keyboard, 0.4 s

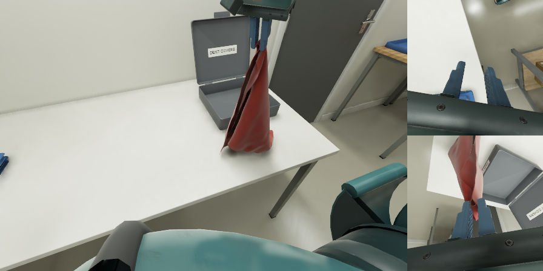R 127 148 442, 21 92 32, -84 0 54, 10. L -364 223 120, 0 100 -1, -17 -1 -99, 32. Base. Head -20 46. Camera 1372, 0 72 70, 100 0 0

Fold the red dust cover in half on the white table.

R> a48 r52 s2 i4 q14 l3 x4
